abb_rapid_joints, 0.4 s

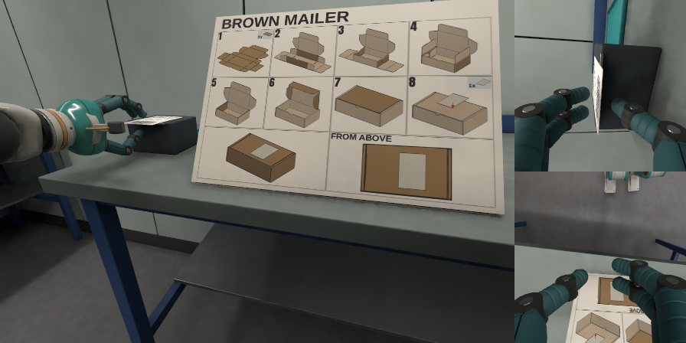R joints 95 82 -48 129 111 -100 -16, 359 -221 176, 0 2 -100, 1 100 2, 26, tips 0 -22 145, 12 21 147, -12 21 147. L joints 46 73 -47 110 -30 -36 105, 637 290 74, 98 -18 -11, -11 1 -99, 23, tips 0 21 145, 12 -19 146, -12 -20 146. Torso joints 437. Base. Head 4 22. Camera 197 6 152, 92 6 -38, 6 -100 0
T_ROB_R: MoveAbsJ [95.2,81.6,-48.3,128.9,111.1,-100.2,-15.9], vmax, fine, tool0;
T_ROB_R: g_MoveTo 25.7;
T_ROB_R: Set_thumb [0.0,-22.1,145.5];
T_ROB_R: Set_index [11.5,20.7,146.7];
T_ROB_R: Set_middle [-11.5,20.8,146.7];
T_ROB_L: MoveAbsJ [46.3,73.1,-47.4,110.3,-29.8,-36.2,105.5], vmax, fine, tool0;
T_ROB_L: g_MoveTo 23.4;
T_ROB_L: Set_thumb [0.0,20.8,144.9];
T_ROB_L: Set_index [11.5,-19.4,146.4];
T_ROB_L: Set_middle [-11.5,-20.0,146.1];
Set_torso [437.4];
Set_base [0.0,0.0,0.0];
Set_head [3.5,22.2];

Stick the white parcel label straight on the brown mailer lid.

T_ROB_R: g_MoveTo 26.0;
T_ROB_R: Set_thumb [0.0,-21.8,145.6];
T_ROB_R: Set_index [11.5,20.5,146.9];
T_ROB_R: Set_middle [-11.5,21.1,146.8];
T_ROB_L: MoveAbsJ [46.4,73.0,-47.5,110.3,-29.7,-36.2,105.3], vmax, fine, tool0;
T_ROB_L: g_MoveTo 13.4;
T_ROB_L: Set_thumb [0.0,15.3,145.5];
T_ROB_L: Set_index [11.5,-14.8,146.4];
T_ROB_L: Set_middle [-11.5,-16.0,146.1];
Set_base [0.0,-0.1,0.0];
Set_head [3.5,22.0];
